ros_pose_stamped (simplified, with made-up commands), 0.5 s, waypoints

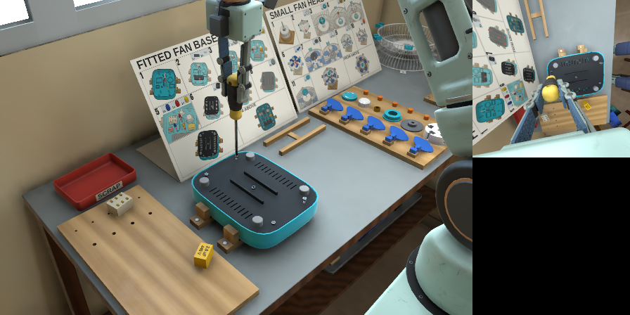R 578 -137 1022, 1 0 -100, -100 -3 -1, 31. Base. Camera -25 461 1469, 57 -57 -59, -71 -70 -1
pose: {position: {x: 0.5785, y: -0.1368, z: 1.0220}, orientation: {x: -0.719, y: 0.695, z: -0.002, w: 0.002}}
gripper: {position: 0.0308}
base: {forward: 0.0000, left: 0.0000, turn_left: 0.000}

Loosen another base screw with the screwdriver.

pose: {position: {x: 0.5768, y: -0.1385, z: 1.0212}, orientation: {x: -0.982, y: 0.190, z: -0.002, w: -0.001}}
gripper: {position: 0.0218}
base: {forward: -0.0001, left: 0.0001, turn_left: 0.000}
